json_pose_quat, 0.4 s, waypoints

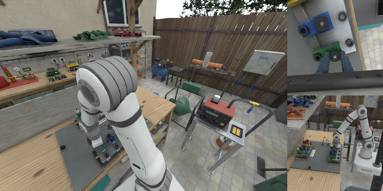R 401 131 115, 0 0 -100, -100 8 0, 25. Base. Camera -7 99 728, 65 -49 -58, -60 -80 0
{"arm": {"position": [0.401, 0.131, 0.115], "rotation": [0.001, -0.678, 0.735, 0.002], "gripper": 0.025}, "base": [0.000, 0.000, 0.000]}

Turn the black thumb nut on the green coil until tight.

{"arm": {"position": [0.402, 0.129, 0.115], "rotation": [0.003, -0.308, 0.951, -0.003], "gripper": 0.040}}
